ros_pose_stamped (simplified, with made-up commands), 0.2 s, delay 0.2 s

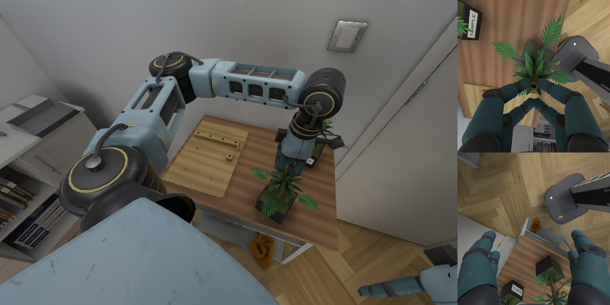R 339 -138 249, 0 0 -100, -87 50 0, 112, tips 19 -66 131, 19 66 131, -19 66 131, -19 -66 131. L 403 170 251, 0 6 -100, -79 -61 -4, 7, tips 18 12 130, 19 -12 130, -19 -4 131, -19 5 131. Base. Head 49 50. Camera 104 58 637, 43 49 -76, 75 -66 0
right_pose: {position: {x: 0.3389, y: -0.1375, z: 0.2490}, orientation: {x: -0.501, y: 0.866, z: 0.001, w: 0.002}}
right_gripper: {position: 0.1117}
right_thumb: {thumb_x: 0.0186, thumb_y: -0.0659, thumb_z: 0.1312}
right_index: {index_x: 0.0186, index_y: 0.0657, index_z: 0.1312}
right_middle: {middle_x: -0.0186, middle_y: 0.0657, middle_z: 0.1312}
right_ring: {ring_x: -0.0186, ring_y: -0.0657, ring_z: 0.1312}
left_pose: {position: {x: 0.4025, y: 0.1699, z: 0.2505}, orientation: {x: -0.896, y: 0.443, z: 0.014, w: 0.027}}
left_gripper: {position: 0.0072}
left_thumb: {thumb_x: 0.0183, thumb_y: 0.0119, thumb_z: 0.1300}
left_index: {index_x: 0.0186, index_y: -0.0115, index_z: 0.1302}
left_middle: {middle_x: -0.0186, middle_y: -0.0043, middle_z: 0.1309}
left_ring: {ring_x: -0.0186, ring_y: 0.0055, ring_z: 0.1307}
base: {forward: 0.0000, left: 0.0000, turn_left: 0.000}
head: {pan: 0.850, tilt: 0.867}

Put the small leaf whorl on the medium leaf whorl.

right_pose: {position: {x: 0.3389, y: -0.1374, z: 0.2490}, orientation: {x: -0.501, y: 0.866, z: 0.001, w: 0.002}}
left_pose: {position: {x: 0.4020, y: 0.1702, z: 0.2337}, orientation: {x: -0.896, y: 0.443, z: 0.014, w: 0.027}}
left_gripper: {position: 0.0000}
left_thumb: {thumb_x: 0.0183, thumb_y: -0.0070, thumb_z: 0.1208}
left_index: {index_x: 0.0186, index_y: 0.0183, index_z: 0.1113}
left_middle: {middle_x: -0.0186, middle_y: 0.0256, middle_z: 0.1103}
left_ring: {ring_x: -0.0186, ring_y: -0.0244, ring_z: 0.1104}
base: {forward: 0.0000, left: 0.0002, turn_left: 0.000}
